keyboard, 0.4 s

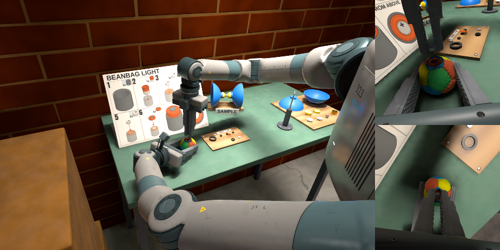R 18 537 769, 1 100 -2, 81 -2 -59, 11. L 18 596 765, 56 31 77, 81 0 -59, 57. Base. Camera 616, 1 55 84, 100 -2 0

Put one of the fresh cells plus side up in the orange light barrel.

R> a4 f11 s4 k1 l1 x2 L> x2
